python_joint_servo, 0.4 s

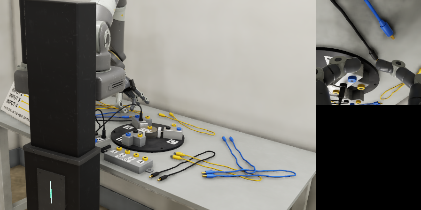R joints -15 52 6 108 -51 40 53, 528 83 56, -1 -32 -95, 99 -12 3, 24, tips 0 -25 158, 30 124 157, 0 23 160, -30 125 157. Torso joints 878. Base. Camera -1023 -729 636, 88 38 -30, 41 -91 6
arm.servo_j([-0.263, 0.903, 0.101, 1.886, -0.898, 0.697, 0.920])
arm.gripper.move(0.024)
arm.move_thumb(0.000, -0.025, 0.158)
arm.move_index(0.030, 0.124, 0.157)
arm.move_middle(0.000, 0.023, 0.160)
arm.move_ring(-0.030, 0.125, 0.157)
torso.move(0.878)
base.move(0.000, 0.000, 0.000)

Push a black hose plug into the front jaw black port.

arm.servo_j([-0.298, 1.001, 0.065, 1.855, -0.909, 0.621, 0.996])
arm.move_middle(0.000, 0.022, 0.160)
